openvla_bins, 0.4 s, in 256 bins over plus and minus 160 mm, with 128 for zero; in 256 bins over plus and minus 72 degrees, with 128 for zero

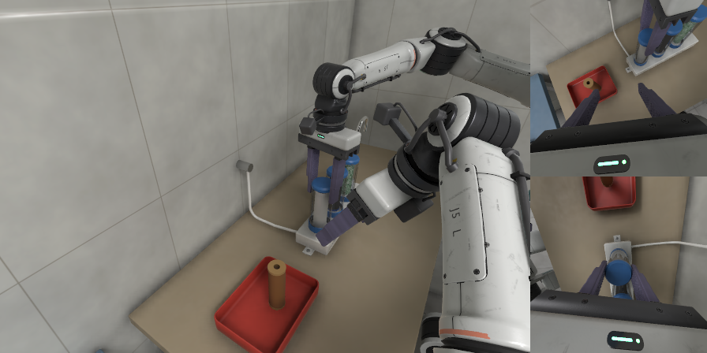R 137 37 688, 2 85 53, -66 -38 65, 54. L 140 86 506, -27 52 81, 82 -32 48, 90. Base. Camera 549, -2 -85 -53

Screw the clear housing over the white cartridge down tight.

128 128 128 130 200 173 88 128 128 128 128 128 128 179 128 128 128
